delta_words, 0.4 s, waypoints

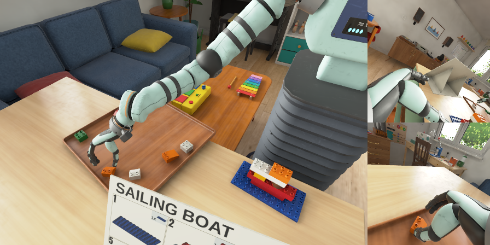R -232 493 335, -4 92 -38, -99 0 11, 44, tips 13 11 104, 18 67 105, 4 67 105. L 561 397 112, -89 16 43, 43 -5 90, 81, tips 13 10 103, 18 -89 104, 3 -89 105. Base. Camera 549, 0 70 71, 100 0 0

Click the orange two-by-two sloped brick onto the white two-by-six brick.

R right 2 down 25 near 2 ccw 1 close 1t500502500i500499500m500498500 L right 0 tipaway 0 B500500500
